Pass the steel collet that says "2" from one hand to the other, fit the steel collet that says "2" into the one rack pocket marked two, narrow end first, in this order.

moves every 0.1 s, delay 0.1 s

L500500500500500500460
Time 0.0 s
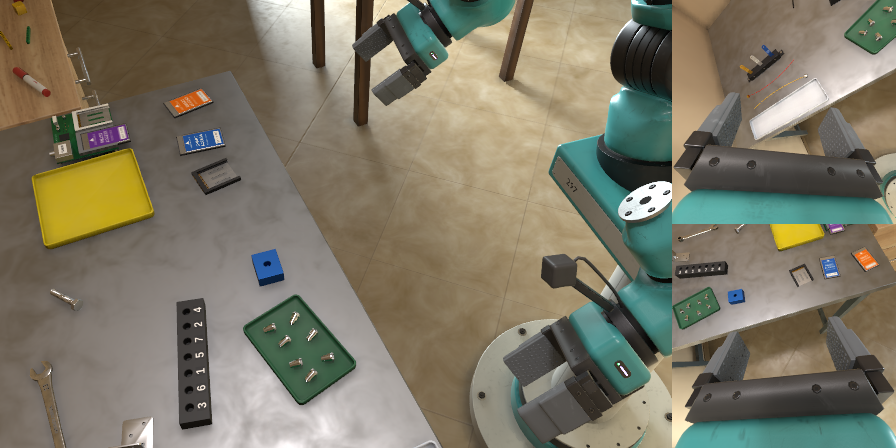C550 R512643442421560484475493596094 L546646315422556472513558581094

L493505509503497501460
L482513523508493502460
L472519535511490503460
L467522541512488504460
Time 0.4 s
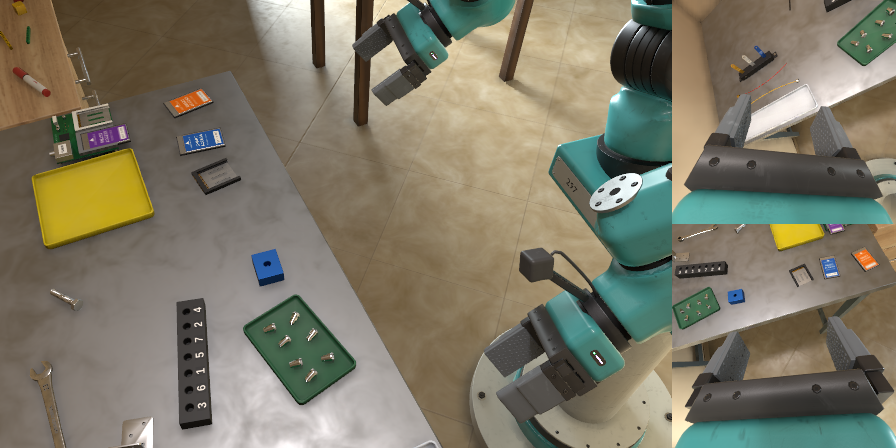C550 R512643442421560484475493596094 L539651324423557471504549587063

L464525544513486505465
L464526544513484506500
L465527544512484507500
L465527542512484508500
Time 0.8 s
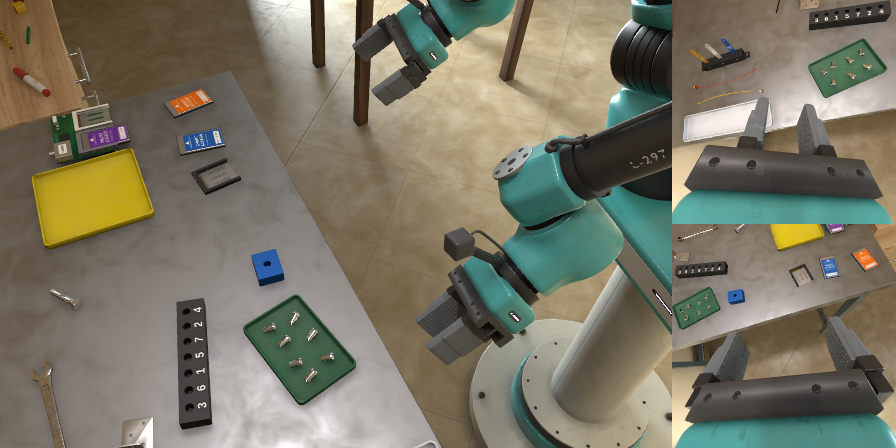C550 R512643442421560484475493596094 L521664345426557464476529593028

L465528541511483509500
L464530541511481510500
L465532539511481511500
L465535535510482511500
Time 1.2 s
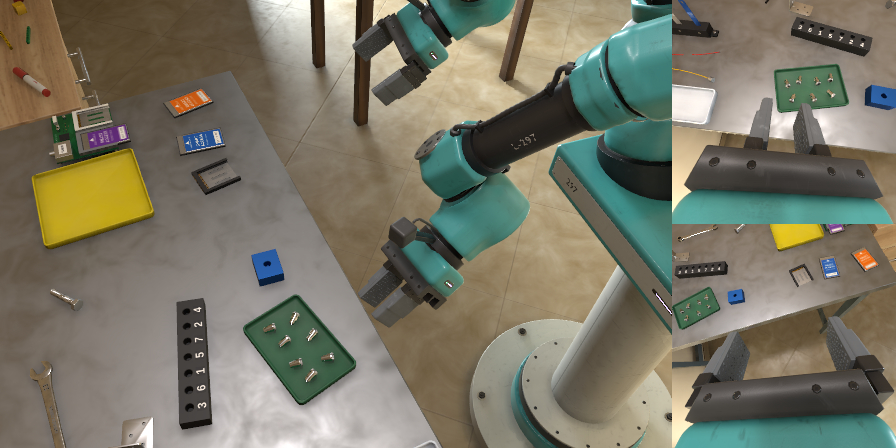C550 R512643442421560484475493596094 L508675361429553454451510587028

L470535527507486508500
L478532516503493504500
L487523508501498501500
L495510502
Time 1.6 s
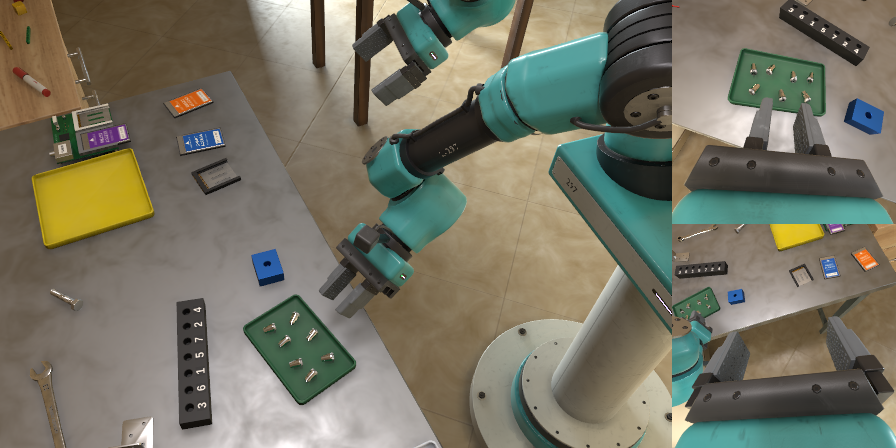C550 R512643442421560484475493596094 L498689369432551448439500579028

L499501500500500500500
hold
hold
L498497496500500495500
L494493491501500488500
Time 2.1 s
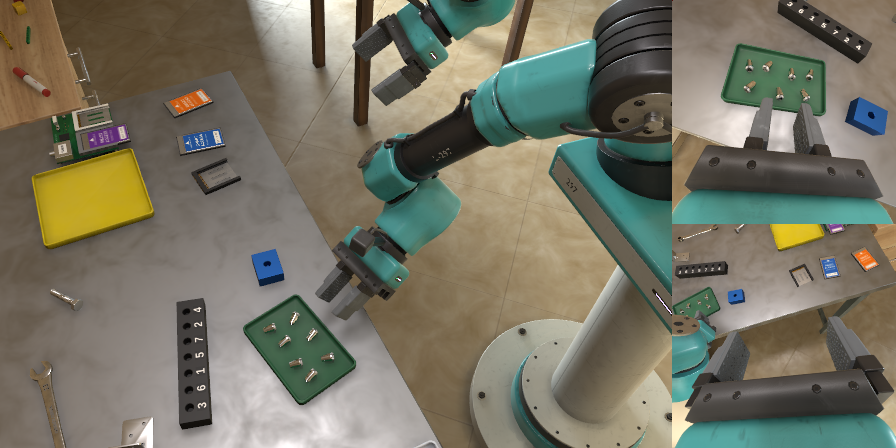C550 R512643442421560484475493596094 L497688368435555447439503579028

L489492485504502483500
L485495480506504480500
L482500477509507481500
L481502478511509484500
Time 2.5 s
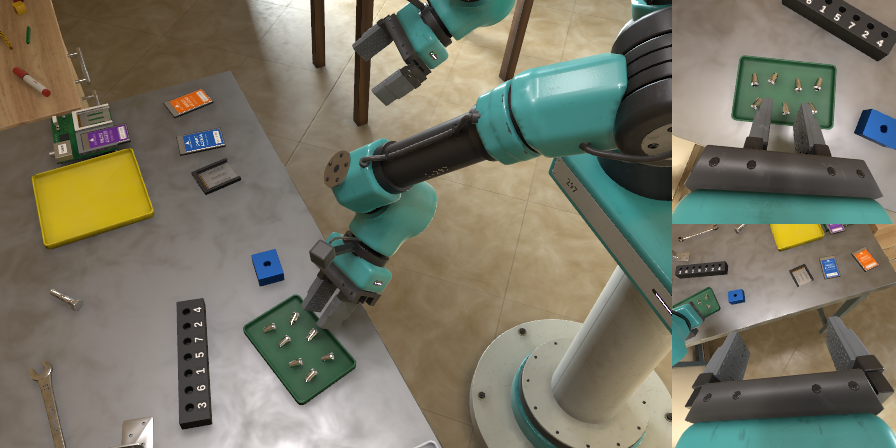C550 R512643442421560484475493596094 L490687360450576458447511584028

L481504478512512487500
L480506479512515490500
L482507480511514494500
L485508484509512497500
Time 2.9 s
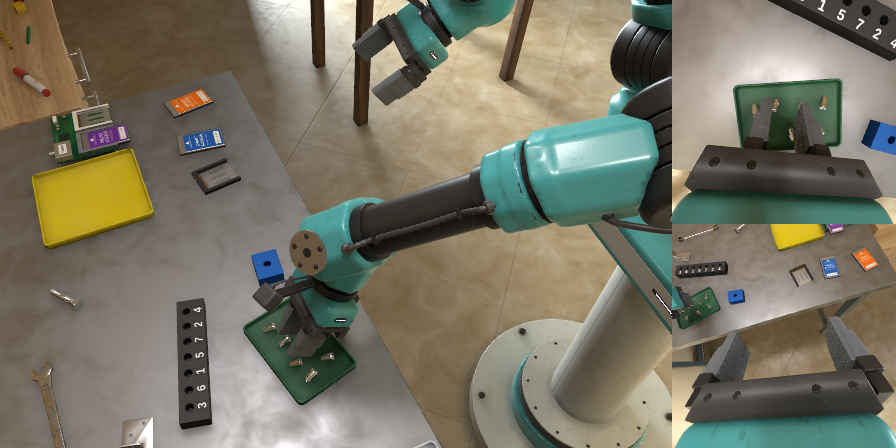C550 R512643442421560484475493596094 L482689351455587480465504594028

L491506490506508499500
hold
L500501499501501501500
hold
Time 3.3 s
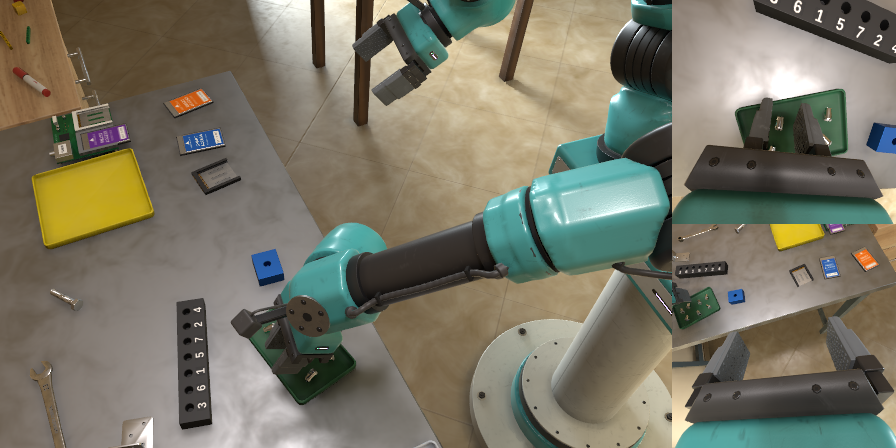C550 R512643442421560484475493596094 L481690349454588486470500596028

L500500500500500500496
L499502500500502500500
L499505499500504500496
L499509499500504500496
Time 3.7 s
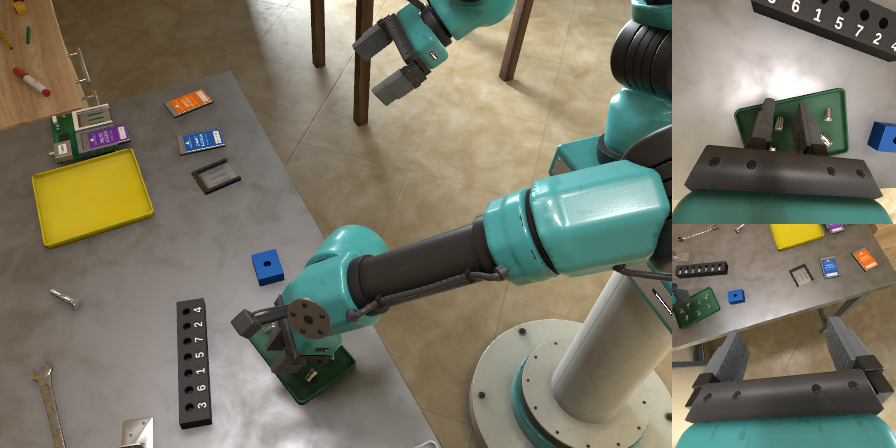C550 R512643442421560484475493596094 L480692349454588487474500597020

L499511500
L500509500
hold
hold
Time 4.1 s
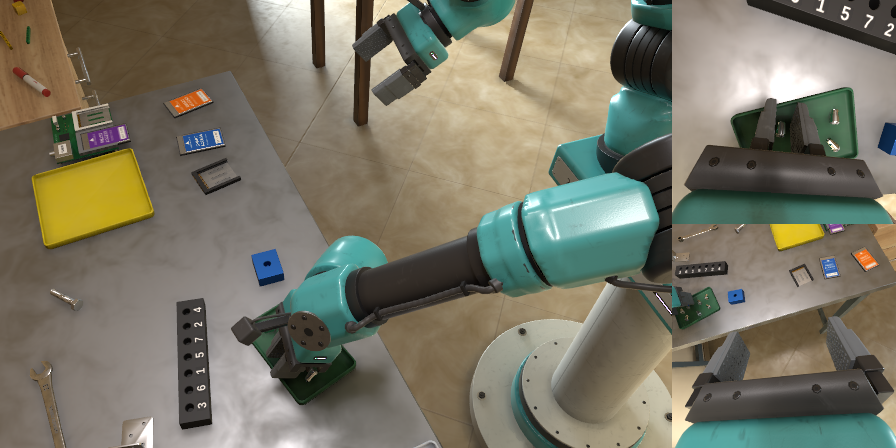C550 R512643442421560484475493596094 L480694349453588488475500597020

L500500500500500500496
hold
L500500500500500500496
hold
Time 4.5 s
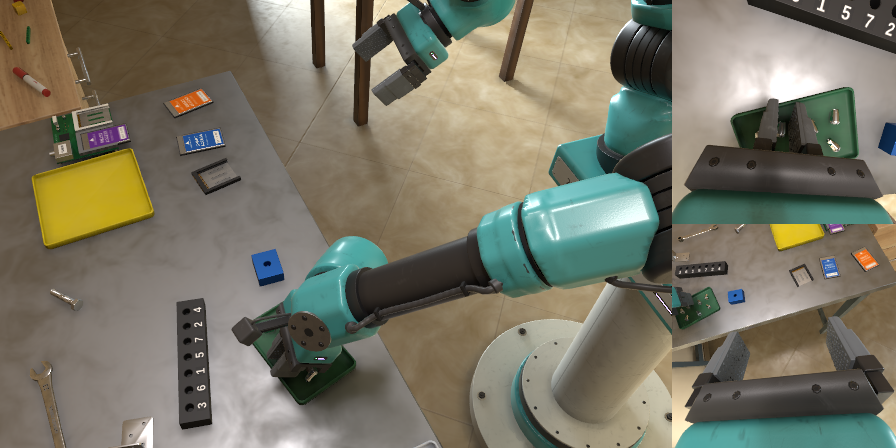C550 R512643442421560484475493596094 L480694349453588488475500597012

L500500500500500500497
hold
L500500500500500500497
hold
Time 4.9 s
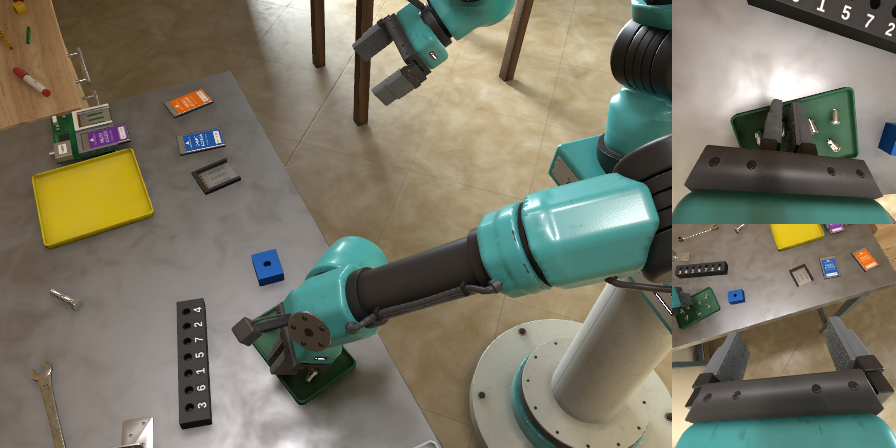C550 R512643442421560484475493596094 L480694349453588488475500597008

hold
hold
R497500491503492500460 L500492500
R494501481506484500460 L500484500501499501500
R493502475507480500460 L499481501507493506500
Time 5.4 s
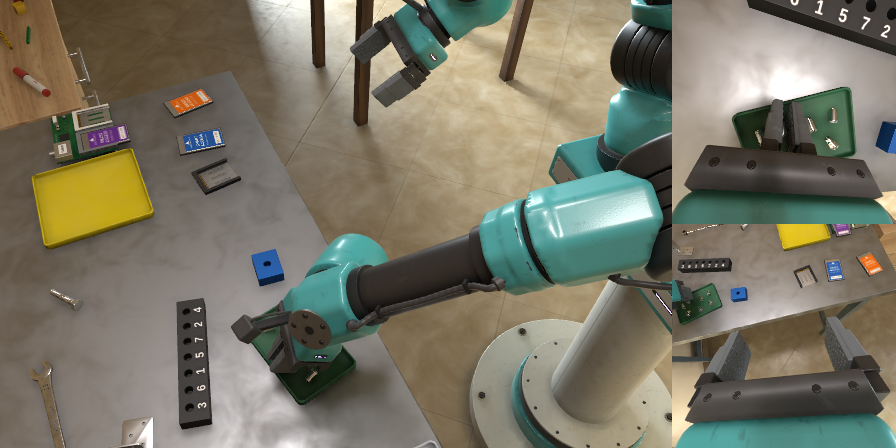C550 R511643438424561477464489592081 L480691349453587488474499597008

R493501472507477501460 L499482502514486511500
R492501471507476502461 L500485502518484513500
R492501471508475503500 L501485503520484513500
R493501471507475504500 L502486503521485511500
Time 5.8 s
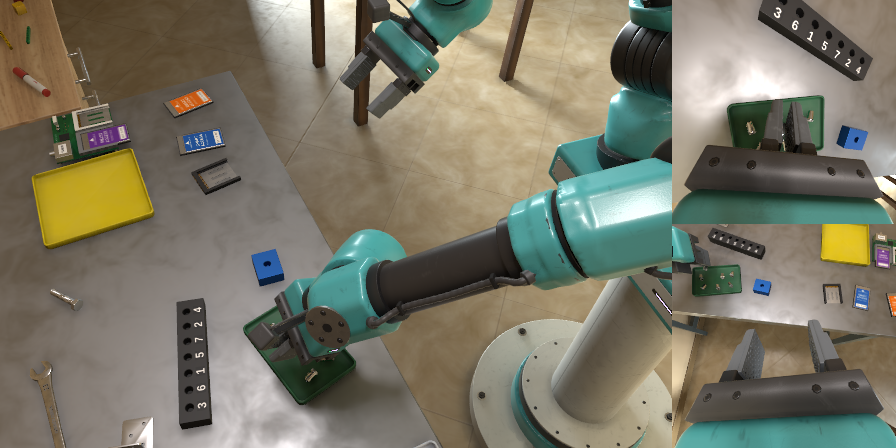C550 R507644425434562459434477572045 L480684350439580497456470585008

R493501472506476504500 L502486504521486510500
R493501471506476505500 L503488504522486509500
R493501472505476506500 L504487504523487508500
R493501472504475507500 L505488504524488507500
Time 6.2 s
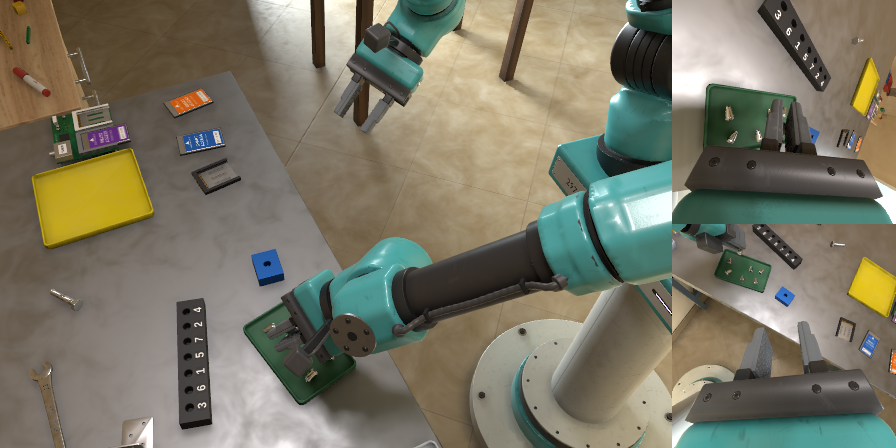C550 R504645412449563441414465537033 L482677352427568510447435555008

R493501472503475507500 L505488506525488507500
R494502473503477507500 L506489505525490506500
R494502475503478508500 L507490506524491505500
R495502475502477508500 L507490506525492503500
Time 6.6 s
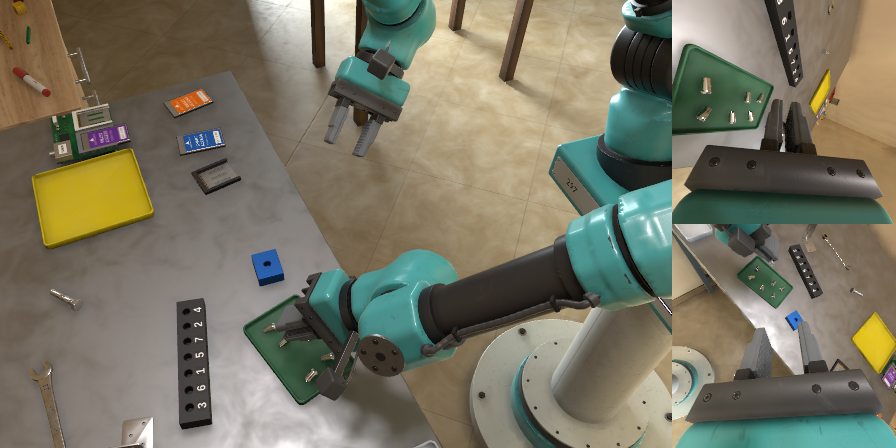C550 R502645401463562430411455507033 L484673354420557520447418523008

R495503474501477509500 L507490506526493503500
R495504474501477509500 L507490507527494502500
R496504474501476510500 L508490506527494501500
R496504474499476510500 L508490506528495500500
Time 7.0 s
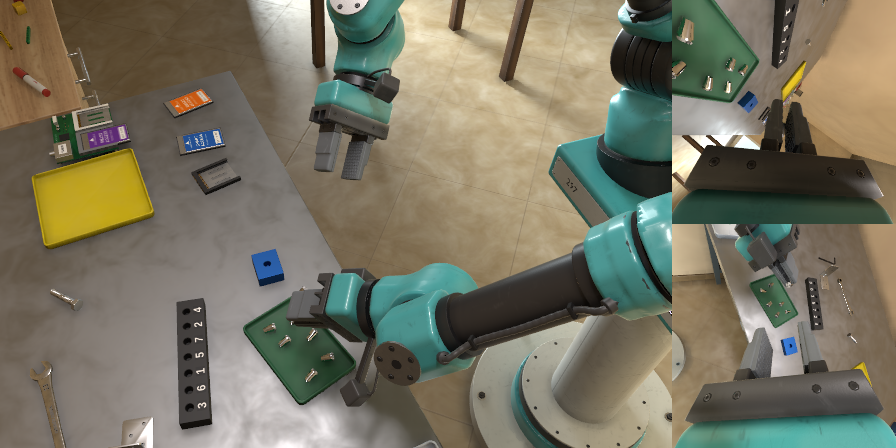C550 R500647388484559421424441472033 L488668357416542534449417478008

R496505473498477510500 L508490506528496500500
R496507470498478510500 L509491506524497499500
R496510465498479510500 L509491506519498499500
R497513465498484507500 L506494504511500499500
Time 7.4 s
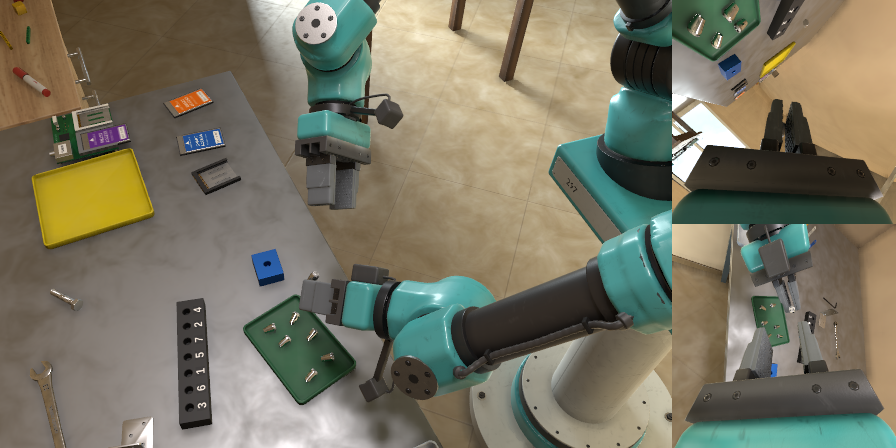C550 R498650376500556417444432453033 L491664360415531542450428452008

R498514469499492503500
R500510480500497501500
R500504492500499500500 L500500500
hold
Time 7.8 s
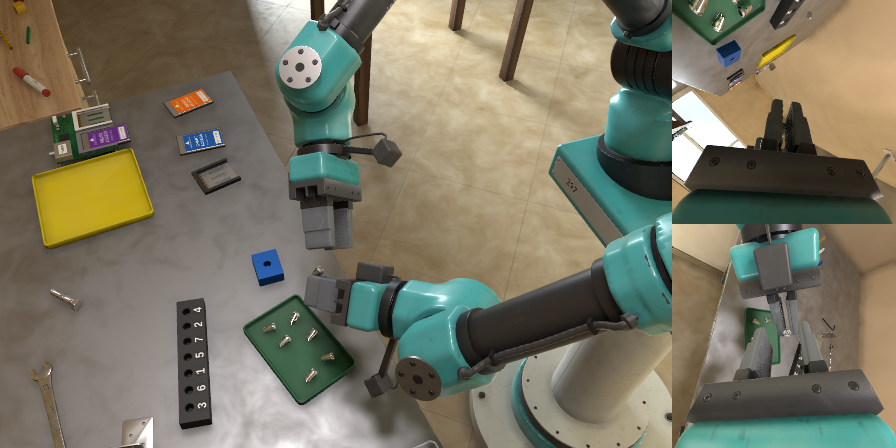C550 R498654367506556417450430449033 L492664360415531544449430450008

hold
R500504492500501499496
R500509484499501499500
R501510484499500500496
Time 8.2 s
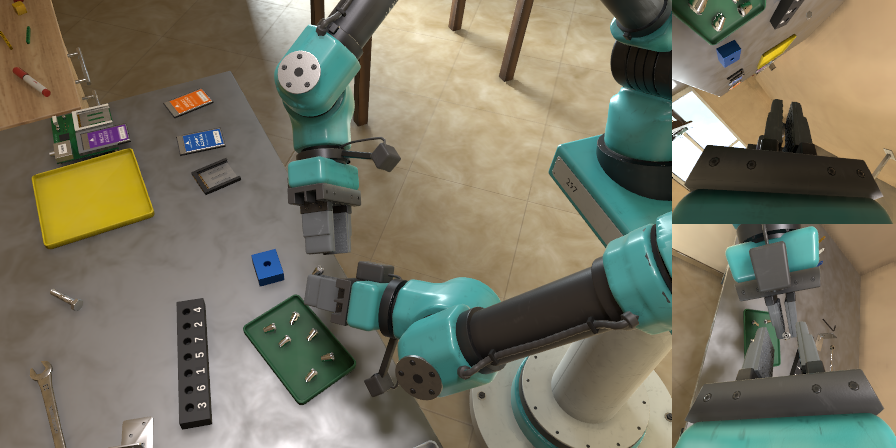C550 R498656364506555417449430450029 L492664360415531544449430450008

R501507491500500500500
R501503495500500500496
hold
hold
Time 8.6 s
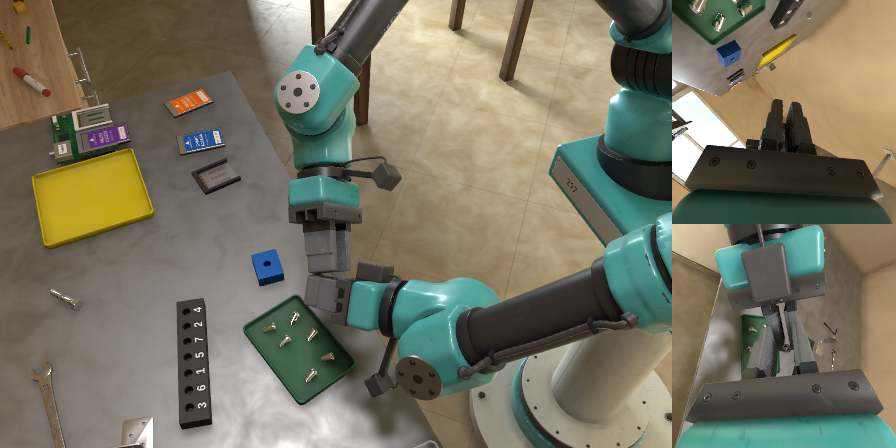C550 R498658361506555417449430450021 L492664360415531544449430450008

R500500500500500500496
hold
R500500500500500500496
hold
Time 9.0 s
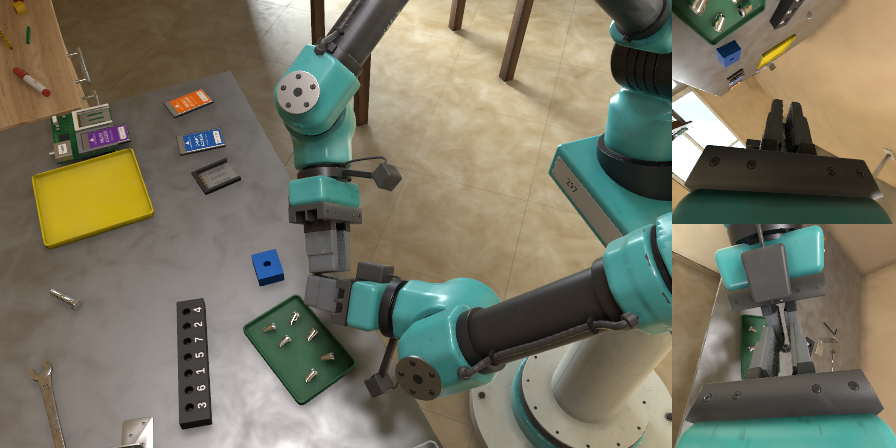C550 R498658361506555417449430450013 L492664360415531544449430450008

R500500500500500500496
hold
R500500500500500500497
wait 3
L500500500500500500524
hold
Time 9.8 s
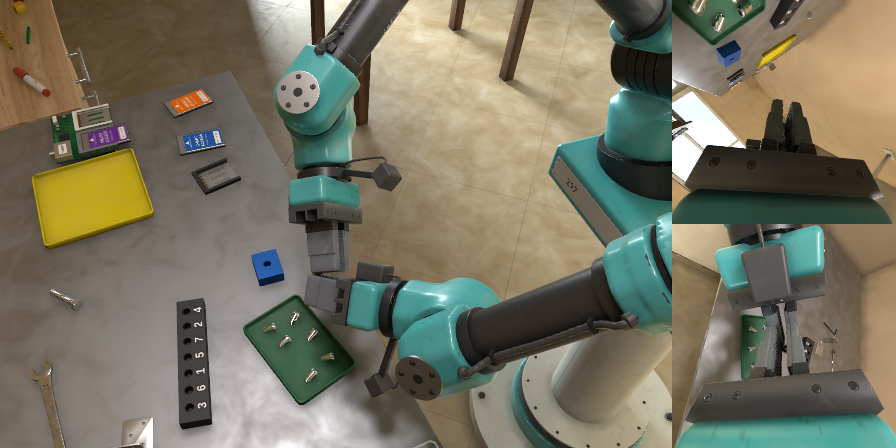C550 R498658361506555417449430450010 L492664360415531544449430450008

hold
hold
hold
hold
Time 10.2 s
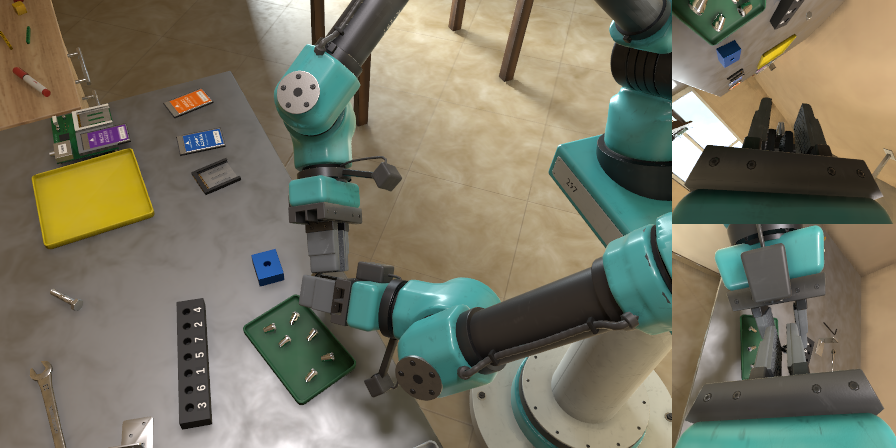C550 R498658361506555417449430450010 L492664360415531544449430450032

R495498503500502500500 L503500496
R486495508499505500500 L508500489501500500500
R478495509497510499500 L514498479
R473499505495517495500 L520495471
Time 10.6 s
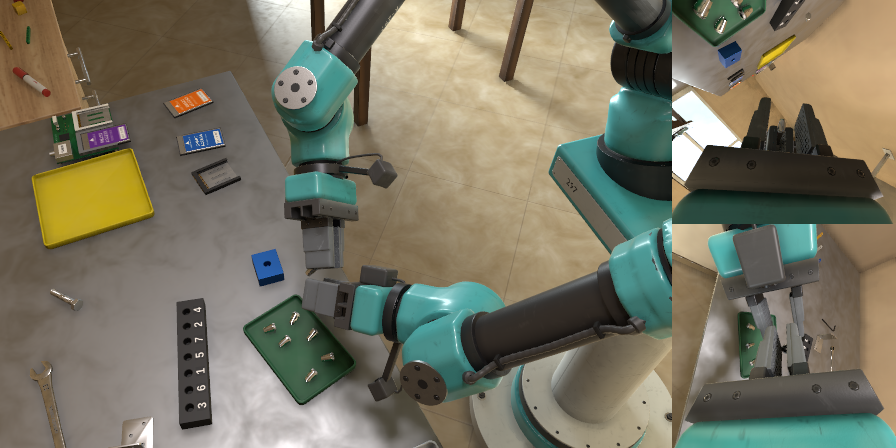C550 R494656363501554416446429454010 L494664357415530544449430450032

R472503501493522492500 L524491466500500499512
R473506499493524491500 L524488465500501500500
R474507500494524491500 L523486465500501501540
R474507499495524491500 L522485465499500501538
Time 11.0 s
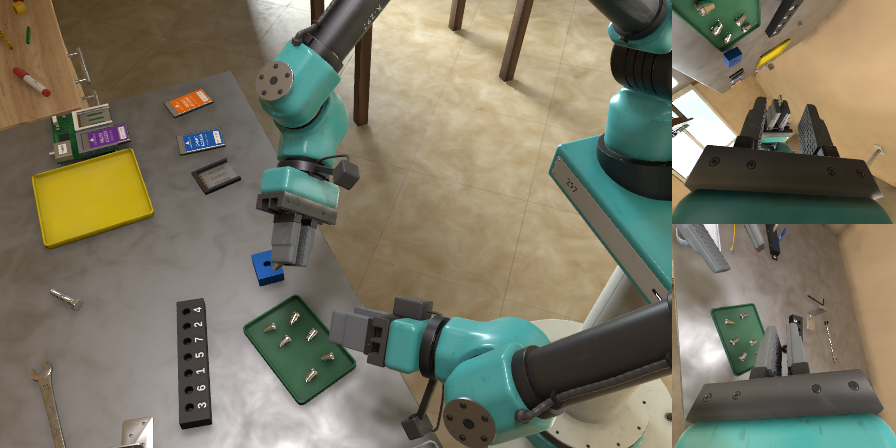C550 R481659364476547415425435485010 L505659340416530544449430450053

R474508499495524490500 L521483466498500501540
R475509498495523490500 L521482466498500501532
R474510499495523490500 L520483469498500501500
R475510498495523489500 L516486475
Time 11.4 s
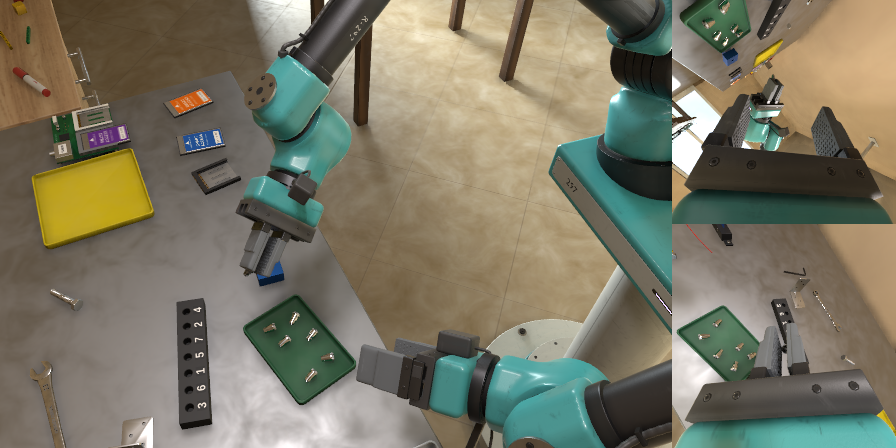C550 R471662363457546422417446514010 L514652327415530543450428452084

R475511498495523488500 L510491484499501500500
R475511498495523488500
R476513498495522488500 L500499499
R476513498494522488500
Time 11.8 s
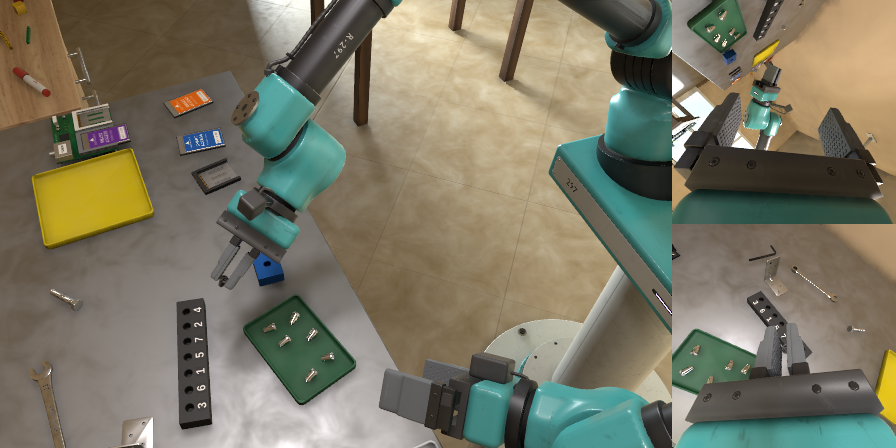C550 R460667362441550436419463546010 L517649321415530544450427453094

R477514498494522487500
R478514498494521487500
R478515498494521486500
R478517498494520486500
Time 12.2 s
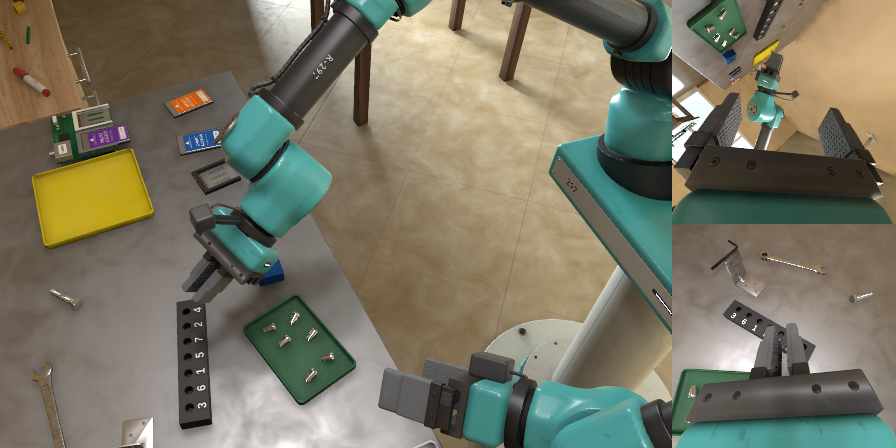C550 R451674361433557452434484573010 L517649321415530544450427453094

R481520497494517488500
R484524498496513491500
R490520499498508495500
R496510500499503498500
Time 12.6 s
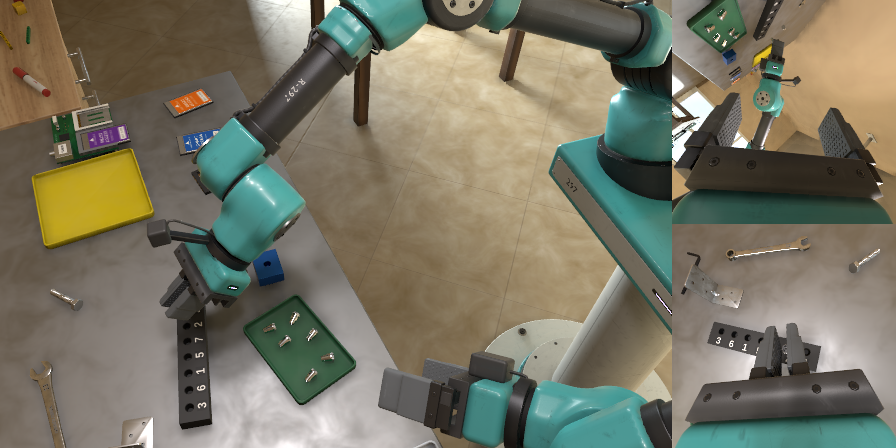C550 R443684360434566464452500588010 L517649321415530544450427453094

hold
hold
hold
R501501501
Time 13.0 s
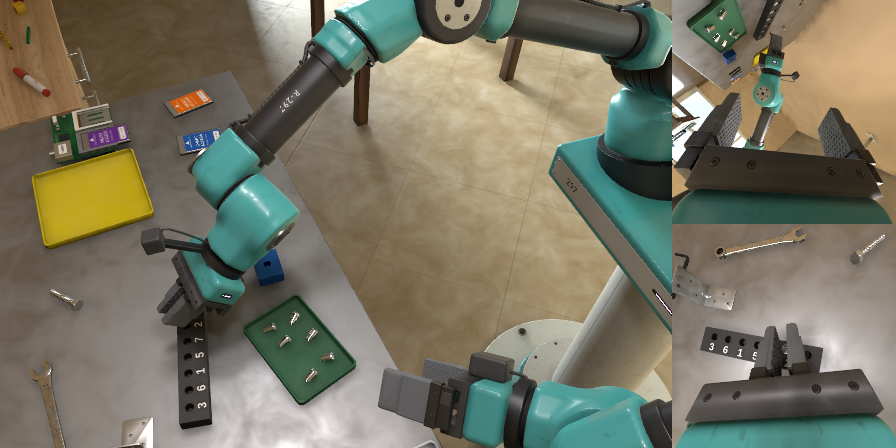C550 R442684361434566464452500588010 L517649321415530544450427453094

R502503502
R501506502
R500508501
R500509500
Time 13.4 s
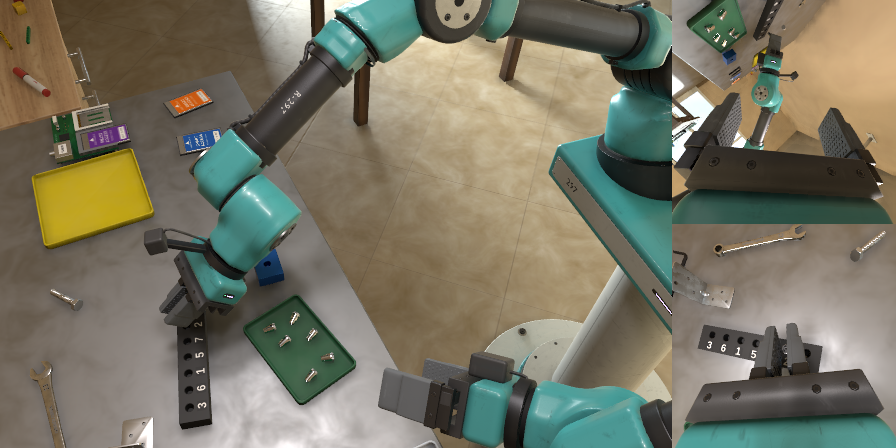C550 R443686361434566464452500588010 L517649321415530544450427453094

R500509500
R500508500
R500506500
R500503500
